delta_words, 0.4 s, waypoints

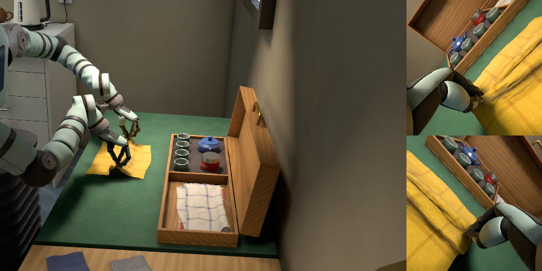R -217 657 1262, 0 100 0, 100 0 -1, 0, tips 10 40 101, 17 36 103, 3 50 104. L -215 657 1466, 0 100 0, -100 0 1, 0, tips 13 -36 103, 19 -45 106, 4 -47 103. Base. Camera 1483, 3 40 92, 100 -8 0

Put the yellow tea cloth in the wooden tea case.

R up 11 near 1 tipaway 0t506516492i499488493m501493497 L up 11 away 1 tipaway 0t503478489i496521490m500505498 B500500500
